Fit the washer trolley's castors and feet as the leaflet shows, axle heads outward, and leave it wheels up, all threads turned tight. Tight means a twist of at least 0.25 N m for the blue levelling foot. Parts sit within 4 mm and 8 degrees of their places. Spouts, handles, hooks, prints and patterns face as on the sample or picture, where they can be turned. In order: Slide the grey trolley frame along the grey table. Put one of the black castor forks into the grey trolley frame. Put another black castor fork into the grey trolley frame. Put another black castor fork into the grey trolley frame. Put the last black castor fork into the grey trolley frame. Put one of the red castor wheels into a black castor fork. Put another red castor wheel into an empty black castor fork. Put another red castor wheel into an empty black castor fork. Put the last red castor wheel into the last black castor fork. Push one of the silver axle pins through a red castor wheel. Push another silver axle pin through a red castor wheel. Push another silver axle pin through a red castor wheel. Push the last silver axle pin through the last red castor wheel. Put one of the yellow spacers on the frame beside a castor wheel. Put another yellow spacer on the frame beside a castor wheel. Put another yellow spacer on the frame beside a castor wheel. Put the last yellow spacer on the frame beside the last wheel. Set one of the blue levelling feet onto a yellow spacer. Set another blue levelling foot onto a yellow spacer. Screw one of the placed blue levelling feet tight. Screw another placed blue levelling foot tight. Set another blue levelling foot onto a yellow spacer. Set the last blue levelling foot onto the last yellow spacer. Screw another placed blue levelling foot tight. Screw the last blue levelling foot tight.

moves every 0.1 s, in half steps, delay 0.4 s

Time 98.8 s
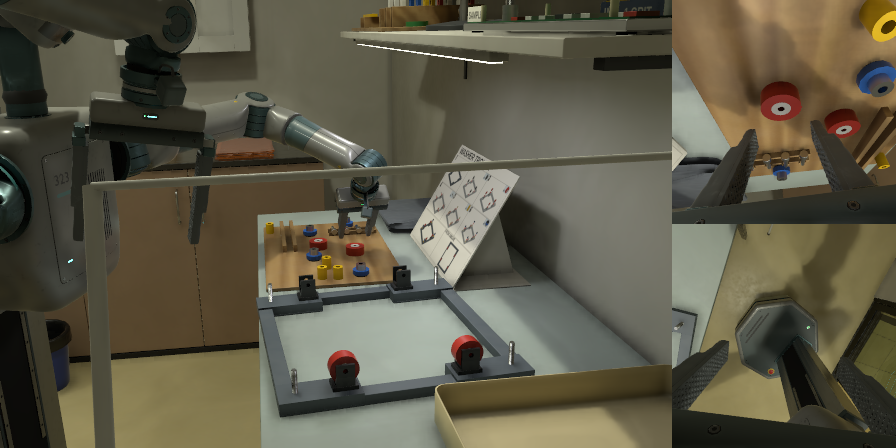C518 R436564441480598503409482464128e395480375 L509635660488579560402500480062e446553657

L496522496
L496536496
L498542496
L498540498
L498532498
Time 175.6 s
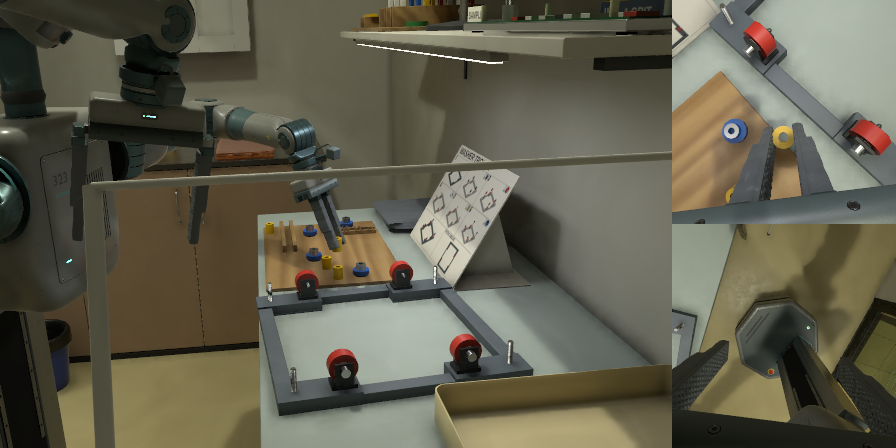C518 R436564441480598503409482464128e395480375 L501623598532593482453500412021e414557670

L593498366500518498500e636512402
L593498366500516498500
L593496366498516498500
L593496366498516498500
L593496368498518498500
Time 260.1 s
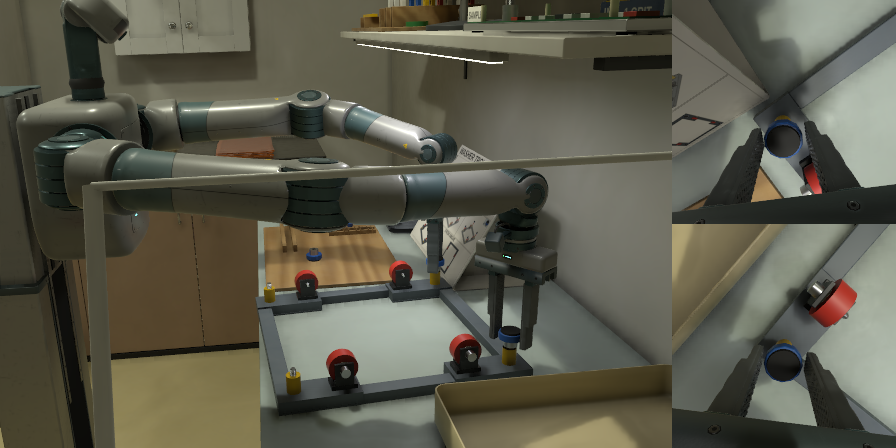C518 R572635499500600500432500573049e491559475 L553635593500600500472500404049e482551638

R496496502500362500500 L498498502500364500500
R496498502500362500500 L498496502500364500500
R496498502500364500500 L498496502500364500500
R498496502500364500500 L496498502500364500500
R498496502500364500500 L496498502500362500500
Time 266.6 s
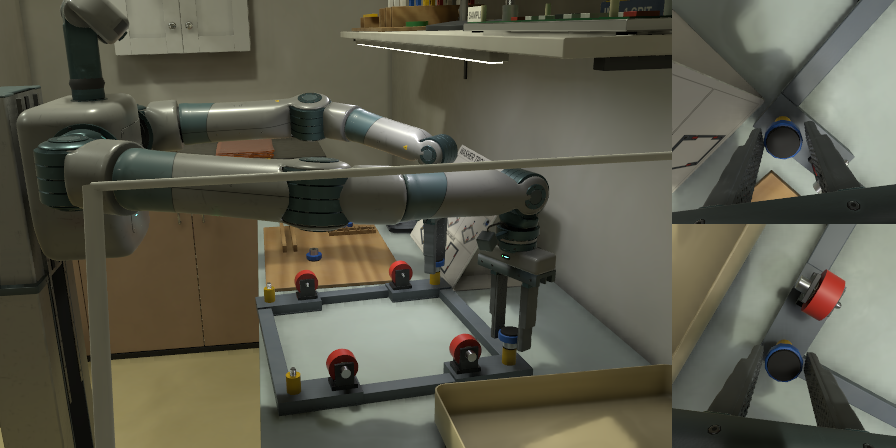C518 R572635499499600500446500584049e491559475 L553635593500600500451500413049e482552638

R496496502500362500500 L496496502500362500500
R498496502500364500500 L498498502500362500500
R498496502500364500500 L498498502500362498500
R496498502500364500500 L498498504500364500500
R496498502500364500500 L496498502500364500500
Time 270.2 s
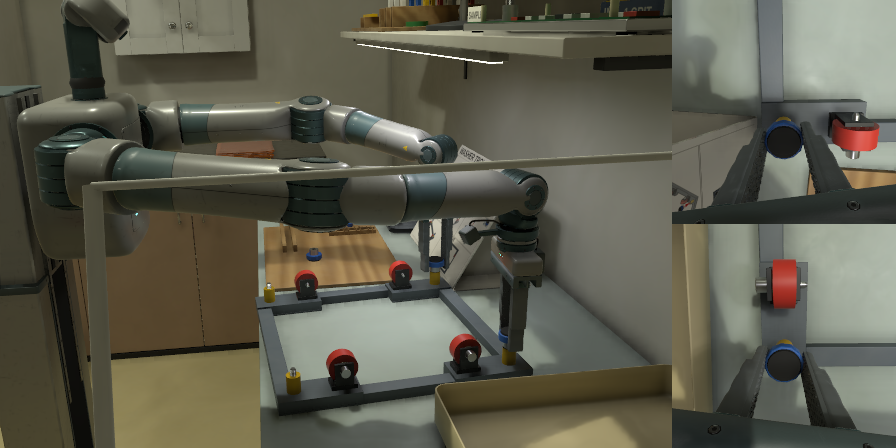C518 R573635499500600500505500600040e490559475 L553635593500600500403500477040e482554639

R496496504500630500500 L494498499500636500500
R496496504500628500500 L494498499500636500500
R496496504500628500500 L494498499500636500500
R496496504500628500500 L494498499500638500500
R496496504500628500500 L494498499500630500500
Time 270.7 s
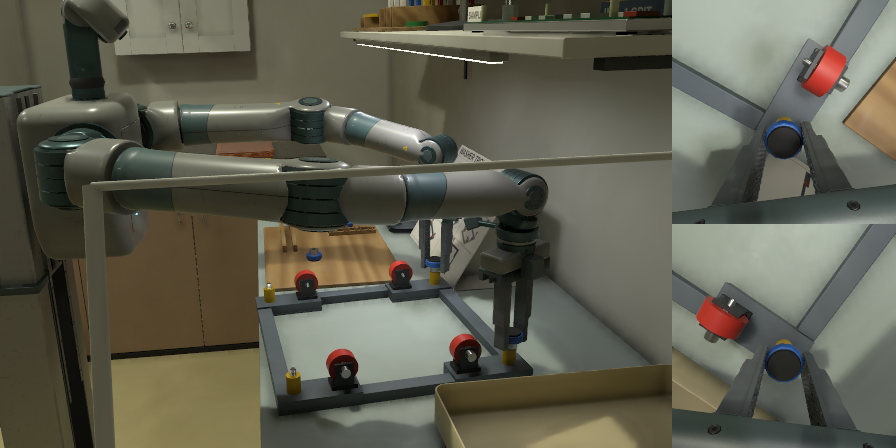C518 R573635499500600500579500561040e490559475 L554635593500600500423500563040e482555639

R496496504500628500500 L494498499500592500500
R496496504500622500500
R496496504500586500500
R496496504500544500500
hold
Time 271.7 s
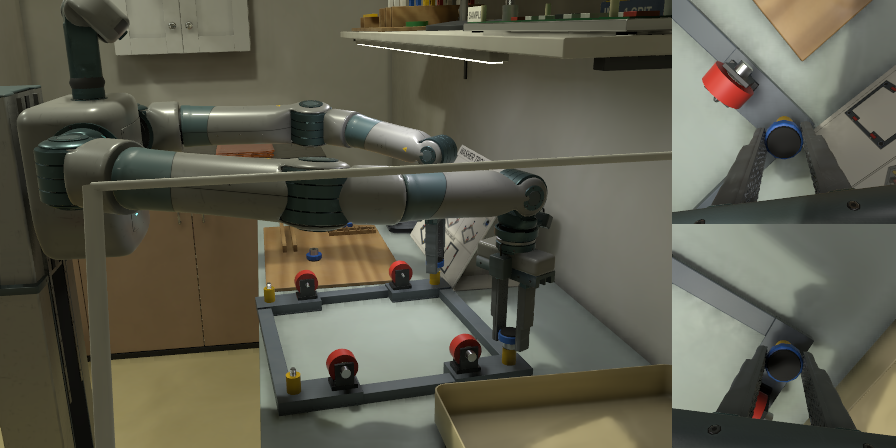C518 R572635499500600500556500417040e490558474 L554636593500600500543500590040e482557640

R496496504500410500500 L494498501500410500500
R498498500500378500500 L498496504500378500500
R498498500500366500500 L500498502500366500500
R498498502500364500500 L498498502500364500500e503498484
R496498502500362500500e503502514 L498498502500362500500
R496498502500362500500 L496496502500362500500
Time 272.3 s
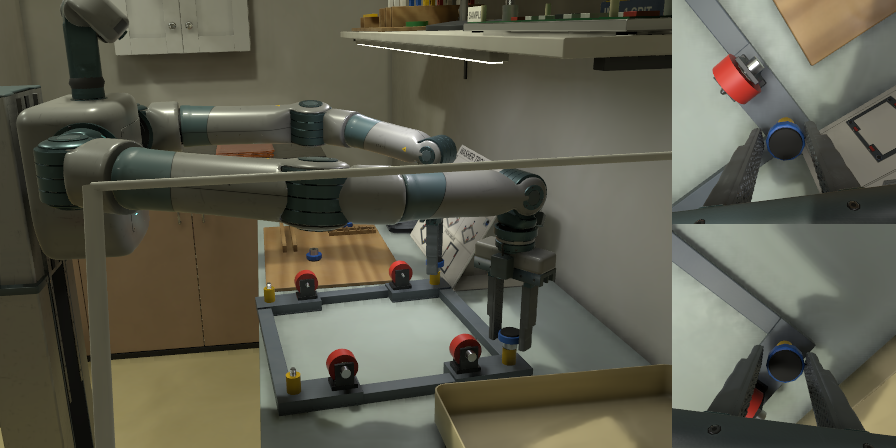C518 R572635499500600500572500431049e490559474 L553636593500600500522500598049e482557640

R496496502500362500500 L496496502500364500500
R496496502500364498500 L496498502500364500500
R496496502500364498500 L498498502500364500500
R496496500500364498500 L498498502500364500500
R498496502500364500500 L496496502500364498500
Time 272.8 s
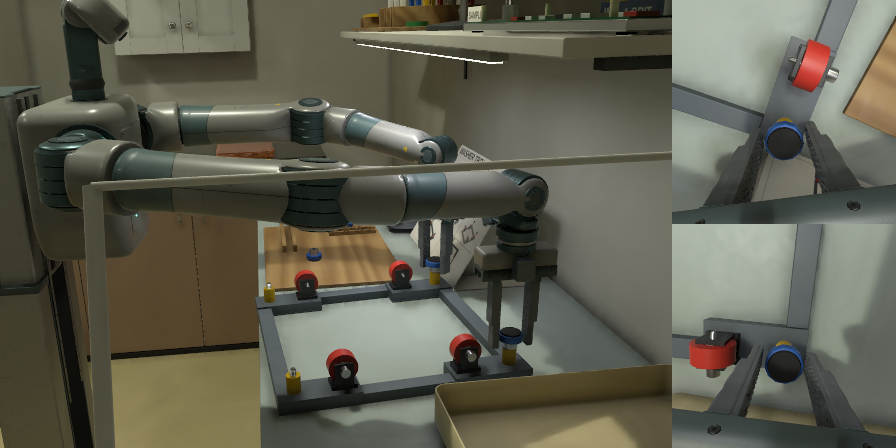C518 R572636499499600500597500526049e491559475 L553636593500600500428500570049e482555639

R496498502500364500500 L496498502500364498500e501492490
R496498504500364500500 L496498502500362498500
R496498502500362500500 L498498502500362500500
R498496502500362500500 L498496500500362500500
R498496502500364500500 L498498502500364500500
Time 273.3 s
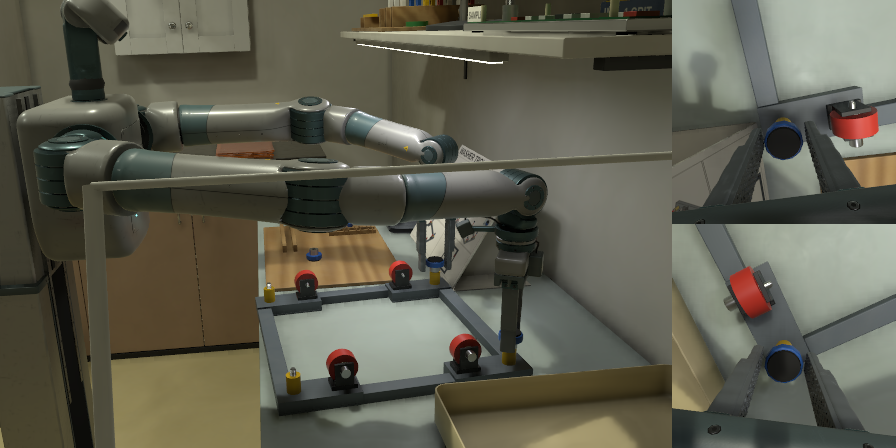C518 R572635499500600500528500596049e490559475 L553635593499600500403500475049e482554638

R496496504500364500500 L496498502500364500500
R496498502500364500500 L496498504500364500500
R496498502500362500500 L496498502500364500500
R496498500500364500500 L496498502500364498500
R496496502500364500500 L498498502500364498500
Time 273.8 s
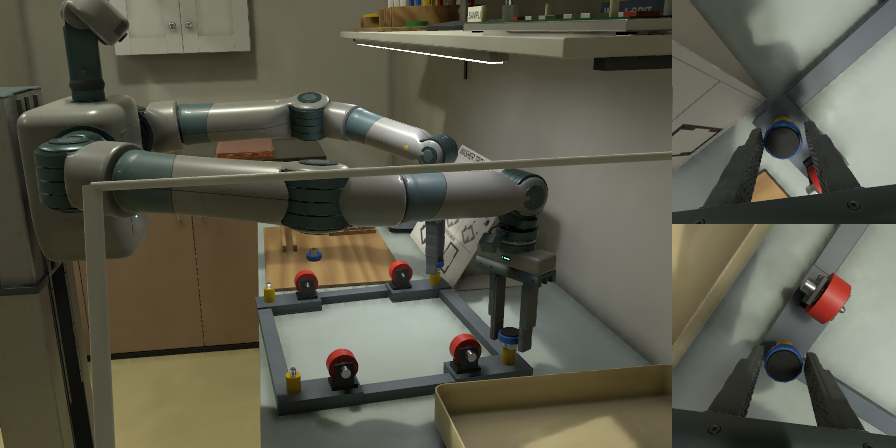C518 R572635499500600500440500580049e491560475 L553635593500600500462500407049e482552638

R496496502500364500500 L498496502500362500500
R496496502500362500500 L498496502500362500500
R498498502500364500500 L496498502500364500500
R498498502500364500500 L496498502500364500500
R498498502500364500500 L496498502500364500500e502496484
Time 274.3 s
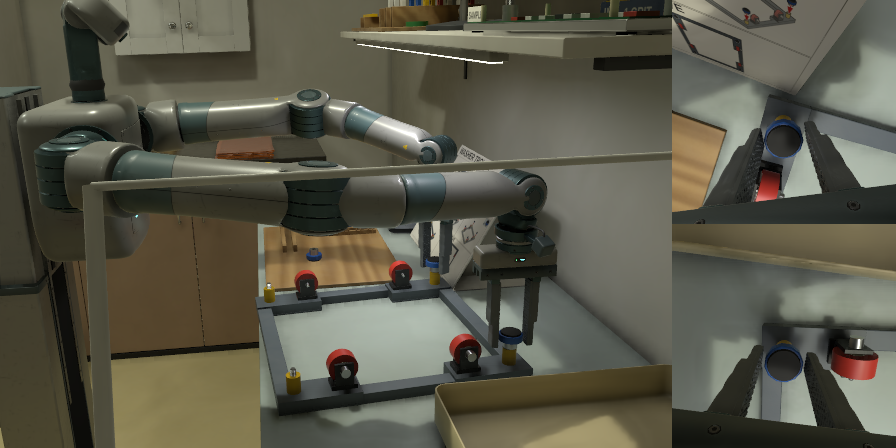C518 R572635499500600500402500480049e490560474 L553636593500600500567500426049e482550638

R496496502500370500500 L498498502500370500500
R496496502500408500500 L498498504500408500500
hold
R496496502500486500500
hold
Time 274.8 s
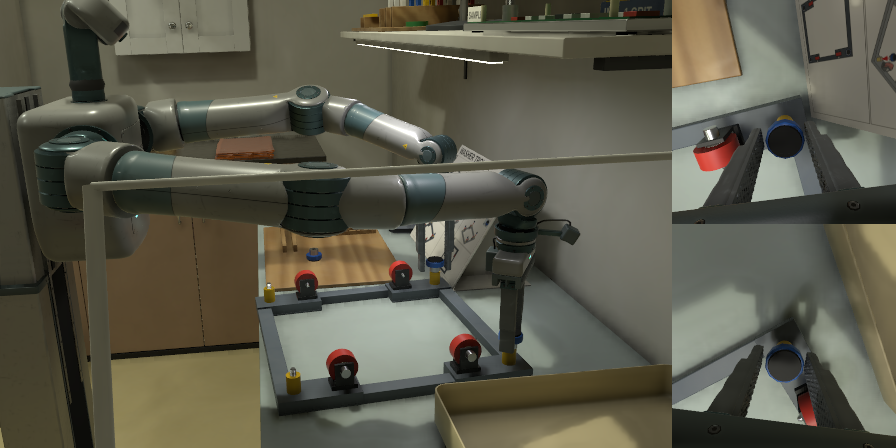C518 R572635499500600500466500406049e490561474 L553636593500600500598500520049e482548637

L496496502500500500500
hold
hold
R498498502500546500460 L496498500500546500460
R498498502500592500460 L498500500500592500460
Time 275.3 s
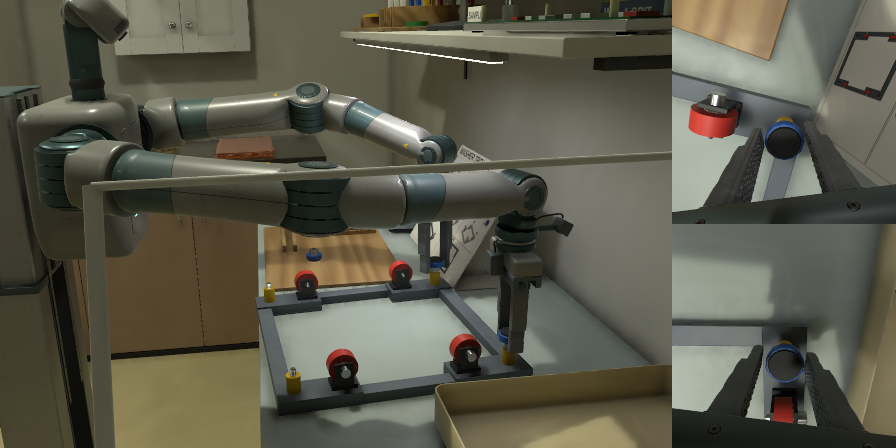C518 R572635499500600500507500400049e490560474 L553636593500600500582500557049e482547636

R498498504500626500460 L496500500500626500490
R498498504498634500500 L496500500500634500490
R498498502498636500500 L496500500500636500490
R496498502498636500500e506498517 L496500500500638500500
R496498502498636500500 L496500500500638502500
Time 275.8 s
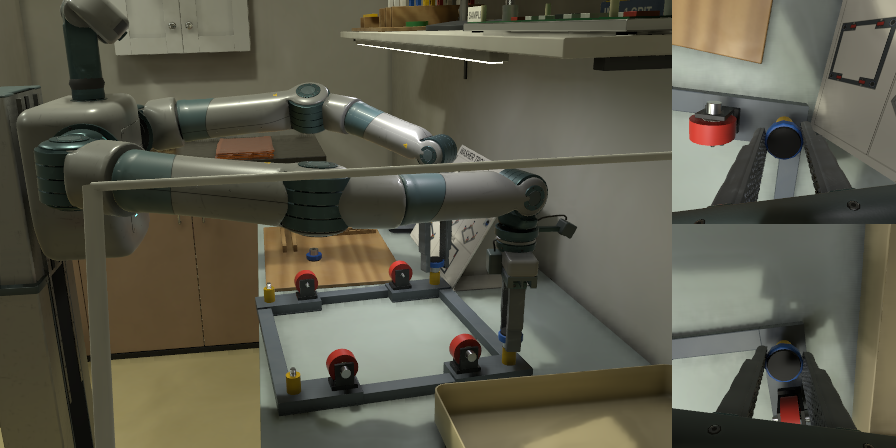C518 R572635499500600500484500401040e490560474 L553635593500600500593500538040e482547636

R496498502498636500500 L494500499500638502500
R496498502498636500500 L494500499500638502500
R496498502500636500500 L494500499500638502500
R496498502500636500500 L494500499500638502500e499510488
R496498502500636500500 L494500501500638502500
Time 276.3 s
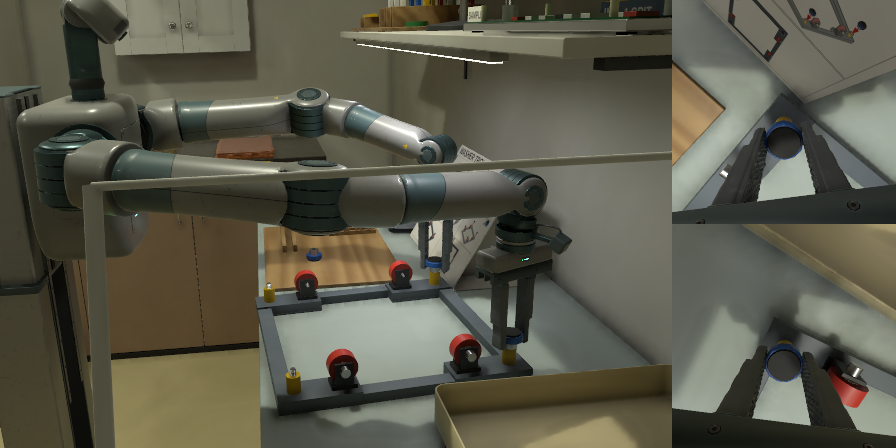C518 R572635499500600500412500452040e490560474 L554635593500600500587500450040e482550638

R496498502500636500500 L494500501500636502500
R496498502500638500500 L494500501500636500500
R496498502500638500500 L494500501500636500500
R496498502500636500500 L494500501500638500500
R494498501500636500500 L494500501500638500500
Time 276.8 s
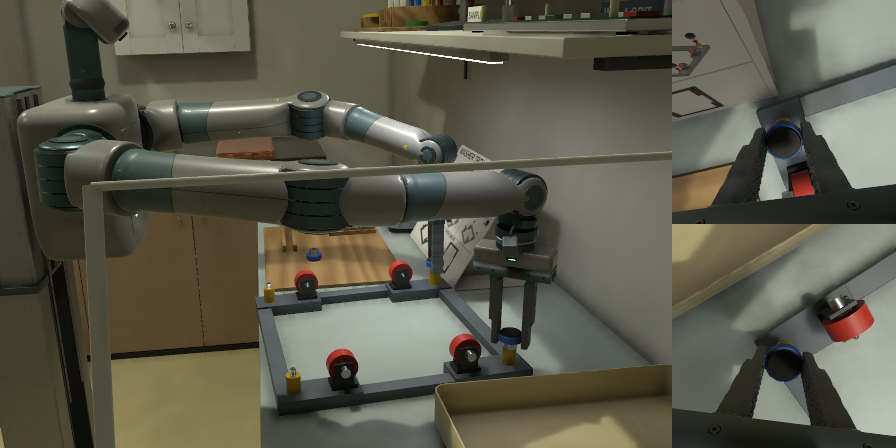C518 R573635499500600500419500558040e490560475 L554635593500600500492500400040e482551638

R494498503500636500500 L496500502500636500500
R494498503500636500500 L496500502500636500500
R496498504500636500500e504500516 L496500502500636500500
R496498504500636500500 L496500502500636500500
R496498504500636500500 L496500502500636500500
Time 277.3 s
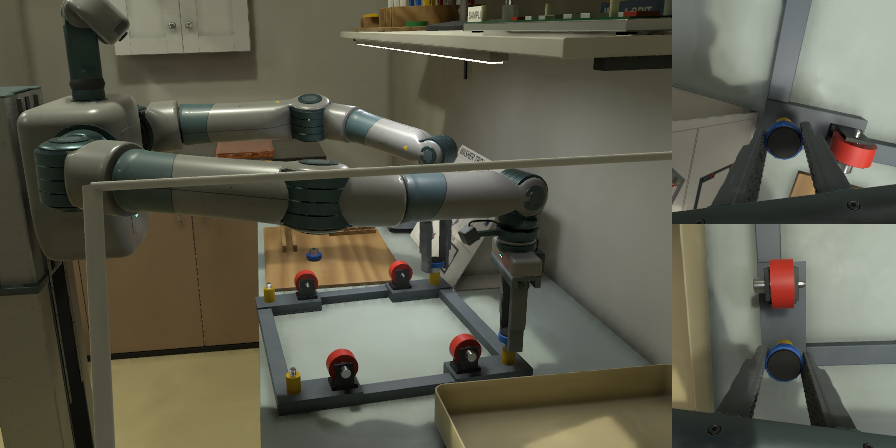C518 R573635499500600500508500600040e490560475 L554636593500600500410500456040e482553639

R496498504500636500500 L496500502500636500500
R496498504500636500500 L496500502500636500500
R496498504500636500500 L496500502500636500500
R496498504500630500500 L496500502500630500500
R496498504500592500500 L496500502500592500500
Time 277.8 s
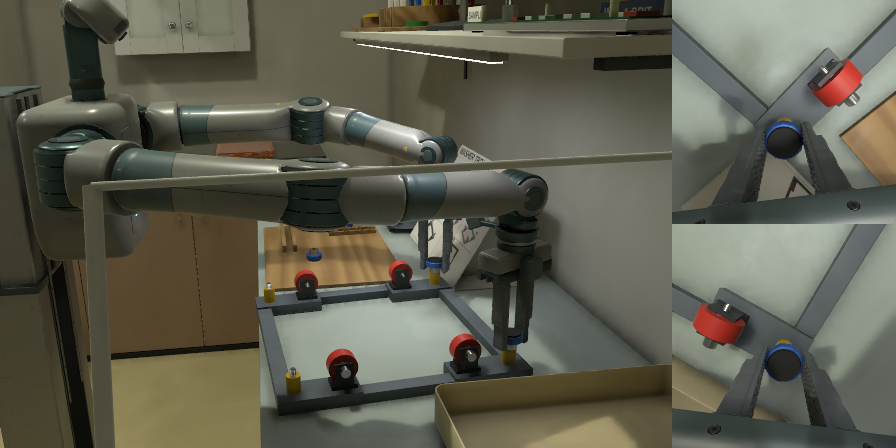C518 R573636499500600500589500545040e491559475 L553636593500600500415500553040e482555639

L496500502500550500500
hold
hold
R496498504500504500500
hold
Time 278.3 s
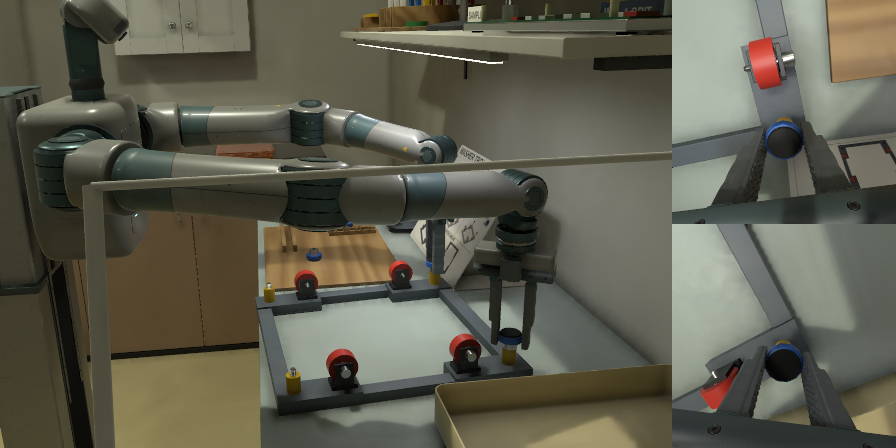C518 R572636499500600500588500453040e490559475 L553636593500600500492500600040e482556639

hold
R496498504500464500510
R496498504500424500509
R498496502500394500500
R498496502500386500500
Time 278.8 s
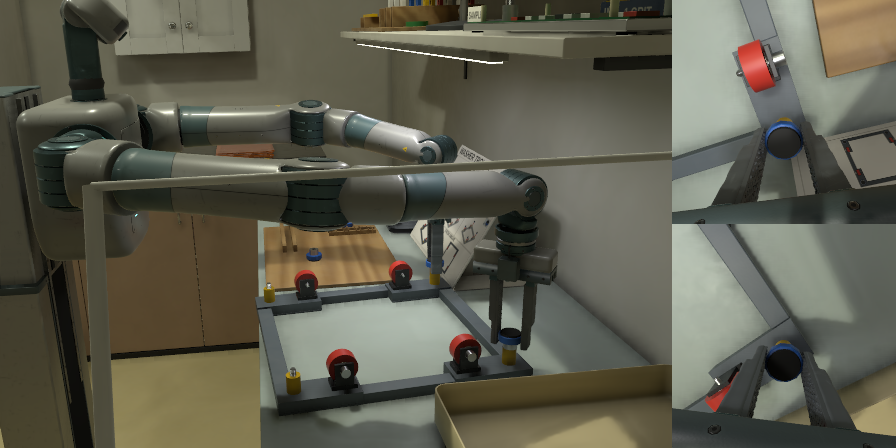C518 R572636499500600500586500449040e490559475 L553636593500600500498500600040e482557639

R498496502500386500500
R496498502500386500500
R496498502500384500500
R496498502500384500500
R496498502500384500500
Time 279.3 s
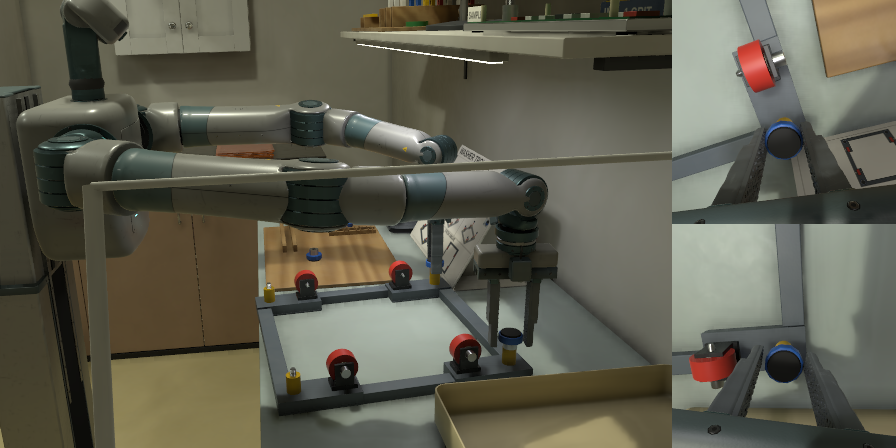C518 R572636499500600500600500498049e491559475 L553636593500600500498500600040e482557639

R496496502500384500500
R498496502500384500500
R498496502502390500500
R498498502502424500500
R496498502500460500500
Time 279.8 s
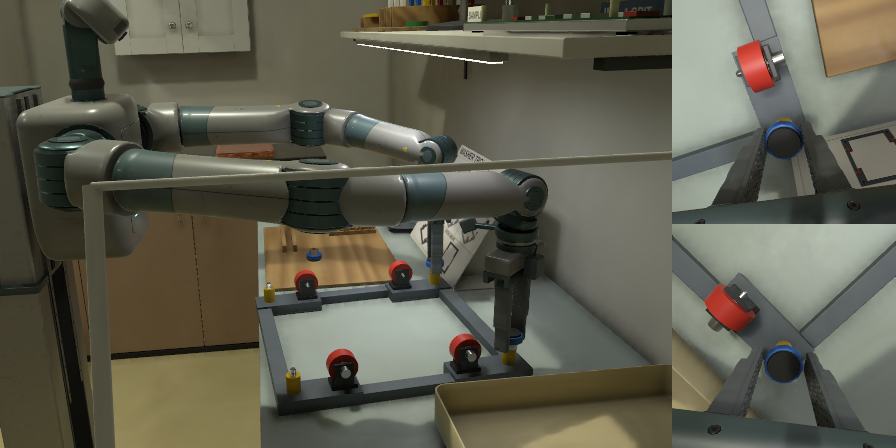C518 R572636499499600500559500581049e491560475 L553636593500600500498500600040e482557639

hold
hold
hold
R498496500500548498460
R498498502500592498460
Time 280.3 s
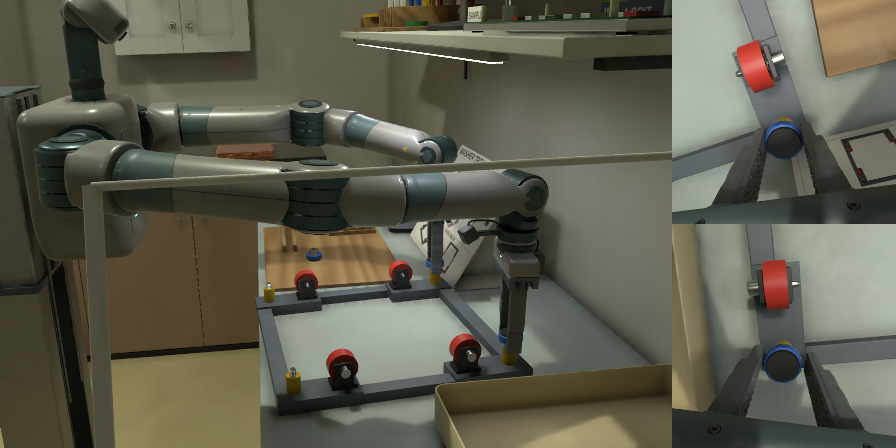C518 R572636499499600500503500600049e491560476 L553636593500600500499500600040e482557639

R498498504500628500460e505496513
R496498502500636500500 Le501500490
R496498502500640500500e505498515 Le499498488
R498498502500642500500
R498498502500644500500
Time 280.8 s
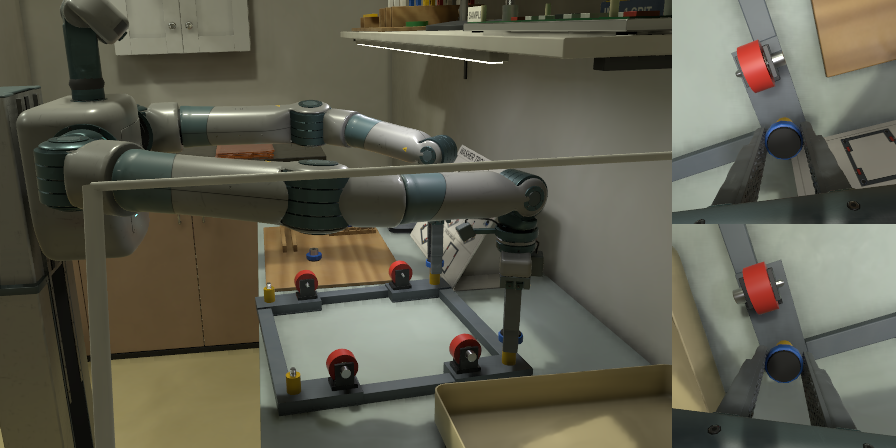C518 R572636499500600500533500594041e491560475 L553636593500600500499500600040e482557639

R496498502500644500500
R498498500498644500500
R496498500498636500500
R496498498500600502500
hold
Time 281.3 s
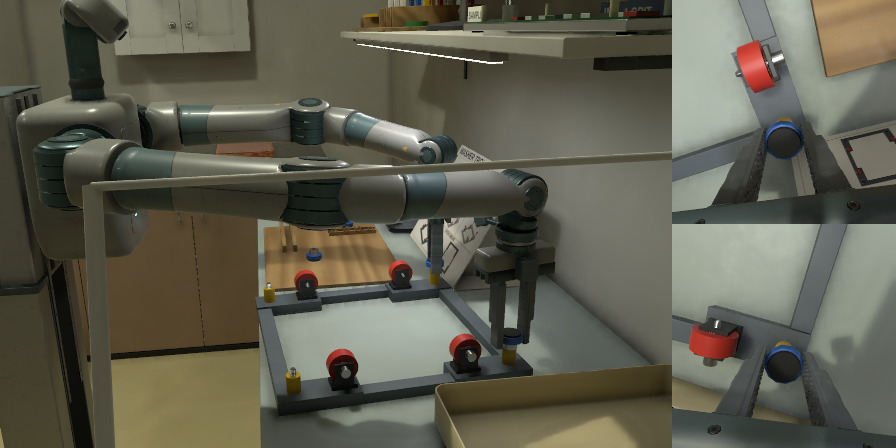C518 R572636500500600501597500523041e491558475 L553636593500600500499500600040e482556639

R496498502500522500500
hold
hold
hold
R496498502500462500514 L498500500500466500514
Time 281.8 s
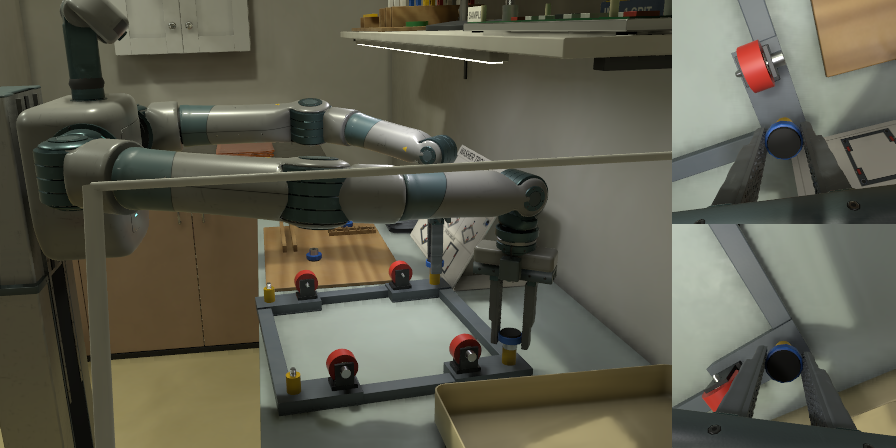C518 R573636499500600501589500454040e491558475 L553636593500600500499500600040e482556639

R496498502500420500500 L498500500500426500500
R496498502500386500500 L498500502500394500500
R496498502500378500500 L498496502500386500500
R496496502500376500500 L496496504500384498500
R496496502500376498500 L496496502500384498500
R496496502500376498500 L496496502500384500500
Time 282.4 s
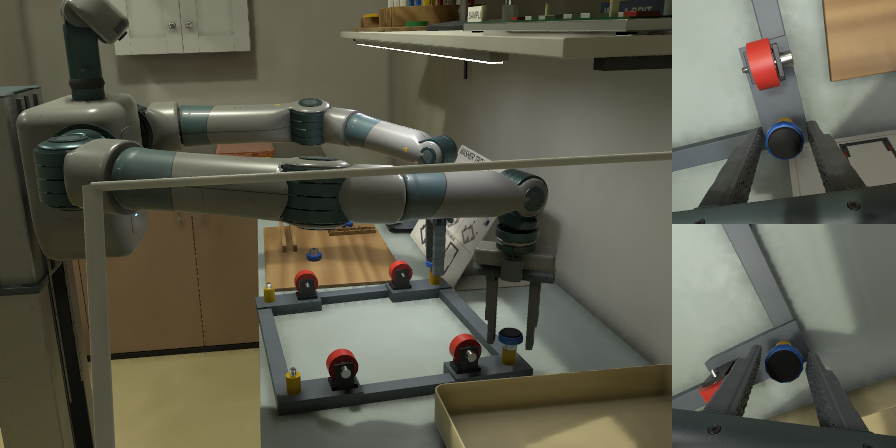C518 R572636499500600501595500469054e491558475 L553636593500600500482500598054e482556639

R496498502500376498500 L498496502498384500500
R496498502500374500500 L498498502500384500500
R496498502500374500500 L498498502500384500500
R496498502500374500500 L496498502500384500500
R496498502500376500500 L496494502500392498500
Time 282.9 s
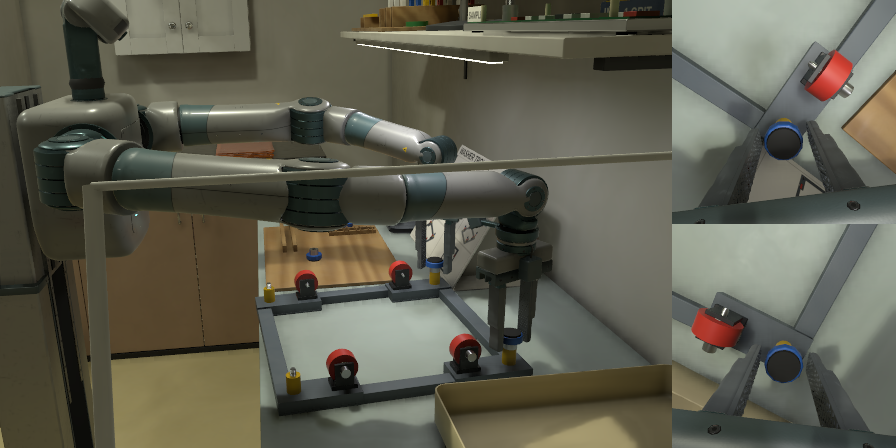C518 R572636499500600500582500558054e490559475 L553636593500600500413500550054e482555639

R496498502500376500500 L496478502500424498500
R498492502500382500500 L494458503
R498476502500416500500 L476440518
R496452504502456498500 L454434538500502500500
R482422516509482495500 L424450563500508500500
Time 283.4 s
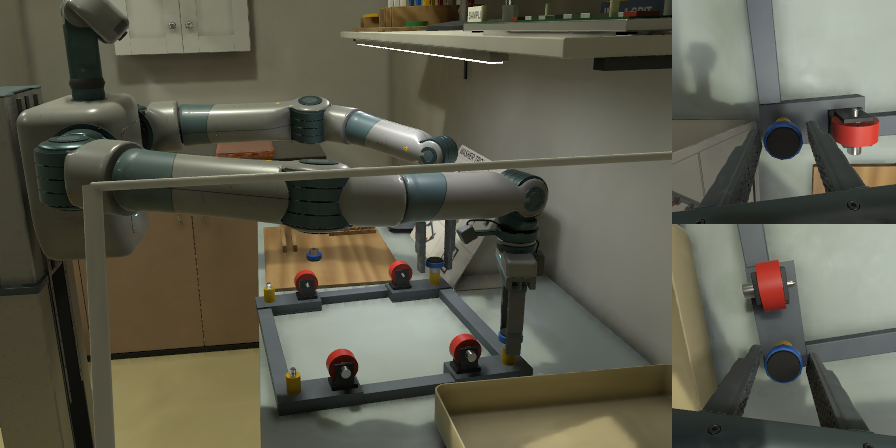C518 R572636499500600500510500599054e491560475 L553636593499600500403499474054e482554639

R467400535517486490500 L400472581500510502500e466460627
R447396555530480485500 L387490590500512502500
R429402574540474480500e448478391 L387496590500512502500
R418406585546470478500e438488390 L387498590500514502500
R411402592550466477500 L385500590500512502500
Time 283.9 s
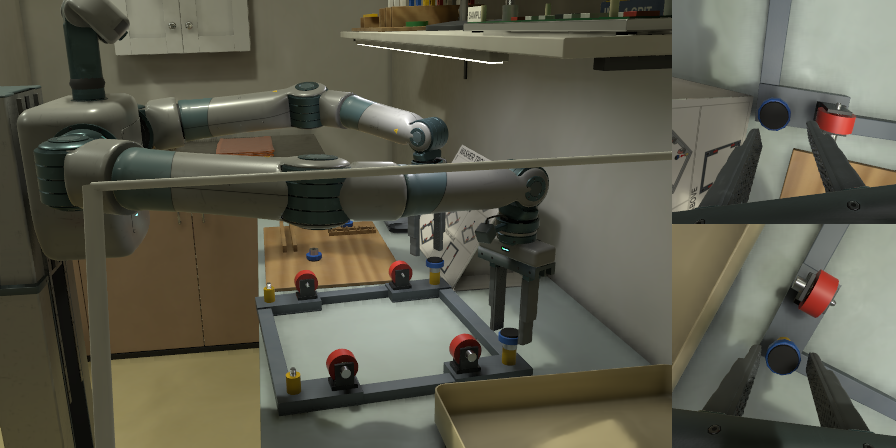C518 R572630500500600501447499585054e490557473 L547625597501600500412501452054e480545650

R406400598554466477500 L383498593500512502500
R404398599555464475500 L381498595500512502500
R404396597555464475500 L380498597500514502500
R404394597555464475500 L381500595500514504500e412496604
R403394595554464477500 L381502595500514504500
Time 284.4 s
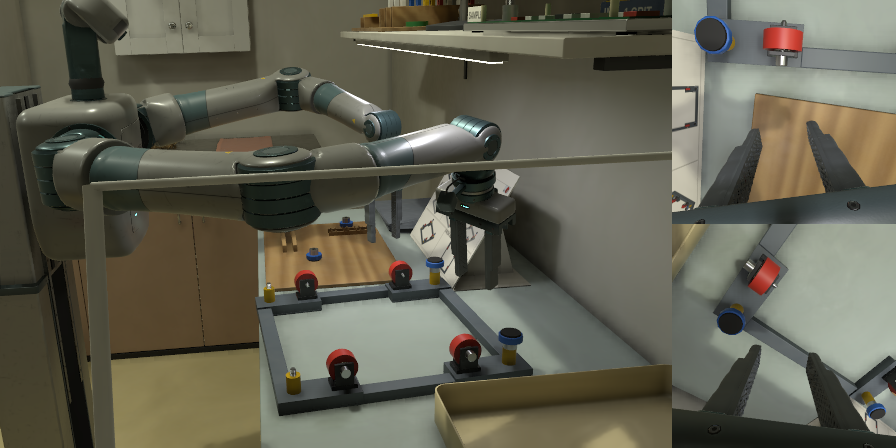C518 R560611513511596525433488573054e478551449 L526624614501600500409501460054e468539679

R401394595557464475500 L383506593500512502500
R401392593557464475500 L398528581500510502500
R399392591555464475500 L418552565502508502500
R399390591555462475500 L448564539502506502500
R401392587555462475500e503548508 L474560520
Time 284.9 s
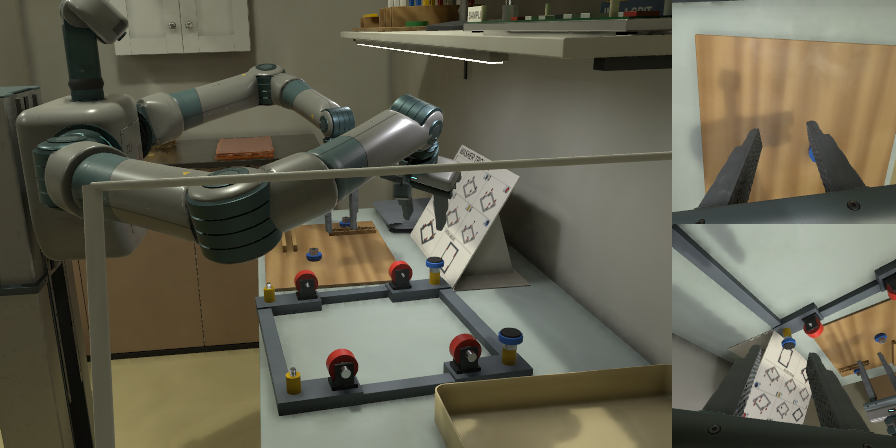C518 R540589534516576563414480546054e466556434 L500624634501600500405501468054e449538704

R406396582552464477500 L491540507500502502500
R411404574548468478500
R426422559540474484500
R444442543529482487500
R467464525519488492500
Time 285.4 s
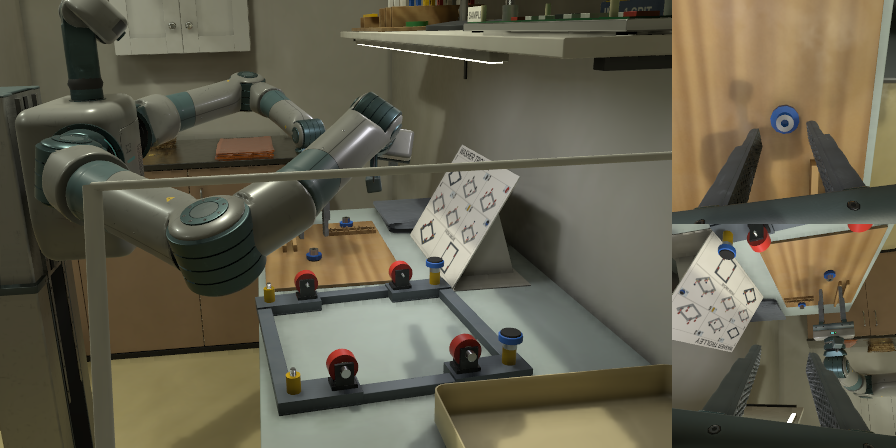C518 R516563555504539592401487510054e462564431 L482633649500600500403500475054e435544716

hold
R494494503
hold
hold
hold
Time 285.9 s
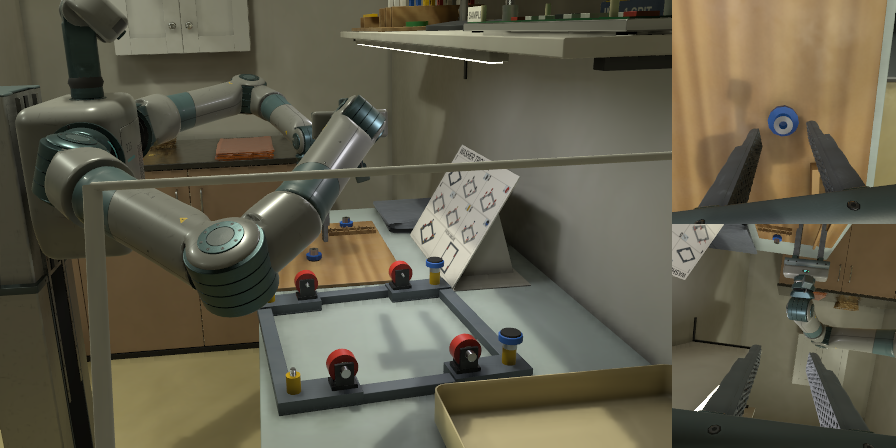C518 R502548567491515598400499491054e465572435 L482636649500600500403500475054e435545716

hold
R498500498
hold
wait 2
L498512498
L499526494
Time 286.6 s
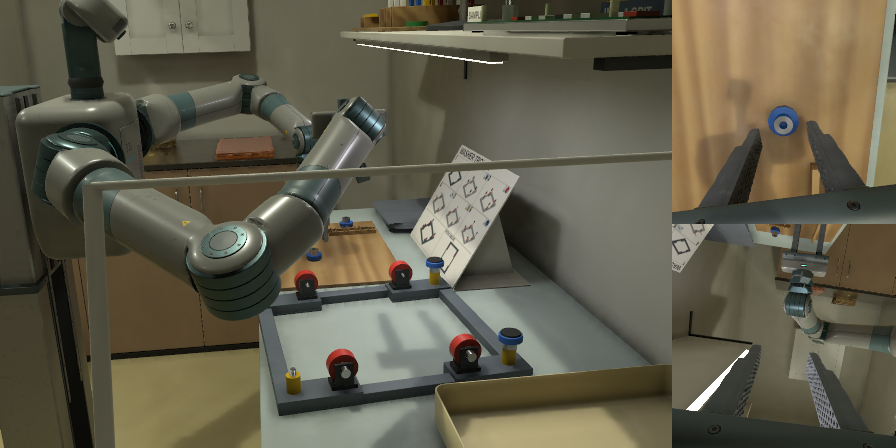C518 R501547567489513599401500489054e466573436 L482636649500600500403500475054e435545716

L499542494
L498548496
L498546498
L498536500
L498520500
L498508500500500498460
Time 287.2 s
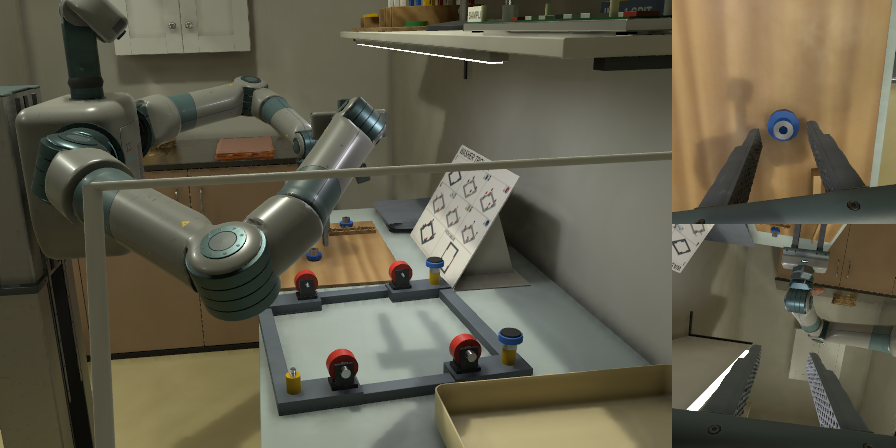C518 R501548567489513599401500489054e466573436 L482640648500600500403500475054e436547715

L498500498500500498460
L496498498500500500460
L498498500500500500490
L498494500500500500490
L498476500500500500490e502484496
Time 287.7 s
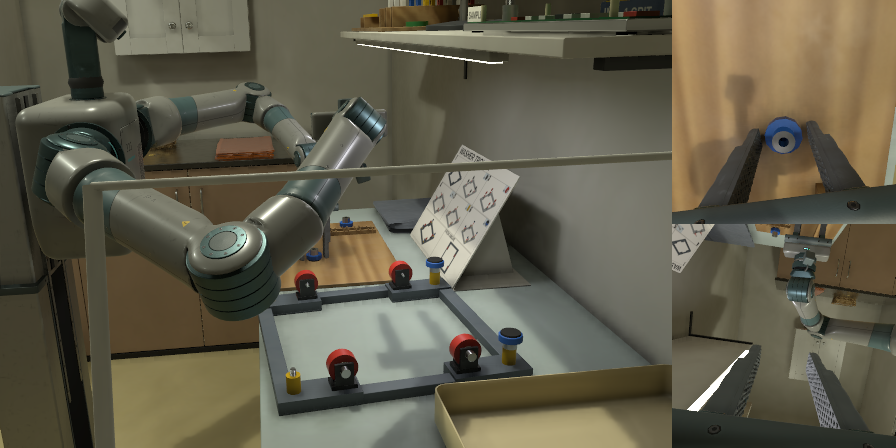C518 R501548567489513599401500489054e466573436 L482647648500600500403500475054e438551715

L498452498498498500500e496472500
L501418486492494501500e490460503
L505392470484486502500e481460510
L511380443466472503500e472466515
L516382417449458505500e468480519
